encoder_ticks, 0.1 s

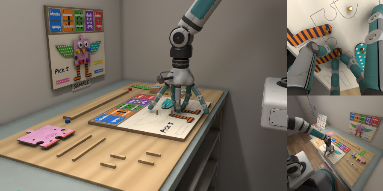R joints -1 13 132 0 35 80, 441 8 36, 0 0 -100, 19 -98 0, 23, tips 0 -21 147, 100 -32 140, 12 16 147, -11 15 147, -98 -32 141. Torso joints 642. Base. Camera 171 903 336, 40 -88 -27, -91 -42 0
2034,2192,3551,2046,2450,2961,23,0,-21,147,100,-32,140,12,16,147,-11,15,147,-98,-32,141,642,0,0,2048

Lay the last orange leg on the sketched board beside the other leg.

2034,2192,3551,2046,2450,2961,37,0,-27,147,108,-35,133,16,21,147,-15,20,147,-109,-35,133,642,0,0,2048
